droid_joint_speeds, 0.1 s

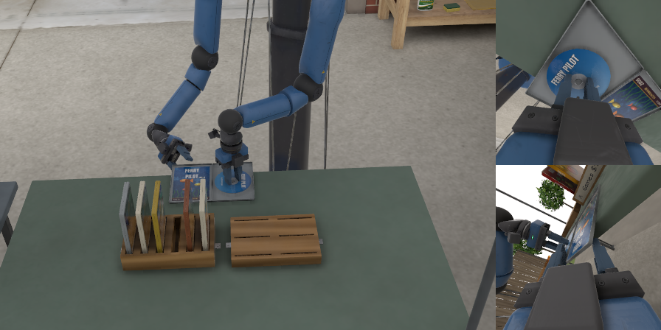R joints 22 0 53 -84 82 105, 449 -130 6, 53 85 0, 52 -33 -79, 52. L joints -23 6 92 0 -98 84, 443 58 16, 1 0 -100, 87 -50 0, 27. Torso joints 703. Base. Camera 1762 850 1303, -68 -38 -63, -47 88 -2

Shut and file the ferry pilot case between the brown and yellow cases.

[-0.01, 0.03, -0.04, 0.00, -0.01, 0.00, 0.45, 0.00, 0.03, -0.17, 0.00, 0.13, 0.00, 0.71, -0.002, 0.000, 0.000, 0.00]
